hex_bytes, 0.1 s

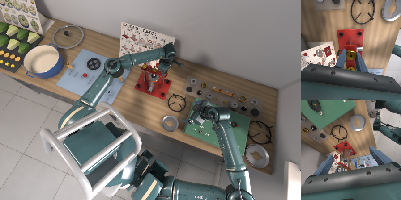R 228 755 224, -27 91 33, -62 10 -78, 110. L 109 837 514, -1 100 -1, -60 -1 -80, 28. Base. Camera 1081, 2 93 36, 100 -2 0

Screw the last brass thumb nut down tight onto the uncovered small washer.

80080080080080080000080080081D800800800FB6800800800
